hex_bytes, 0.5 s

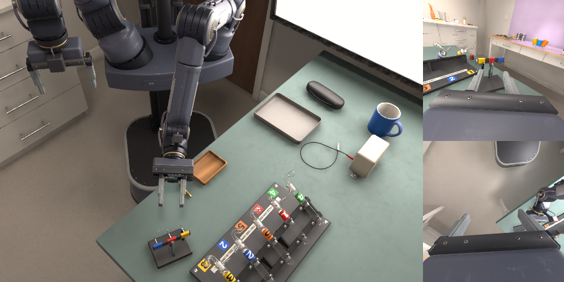R -325 631 685, 0 100 0, 98 0 21, 110. L -68 863 501, 1 11 -99, -100 -6 -1, 44. Camera 966, 3 77 64, 100 -4 0

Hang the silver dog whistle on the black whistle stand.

done
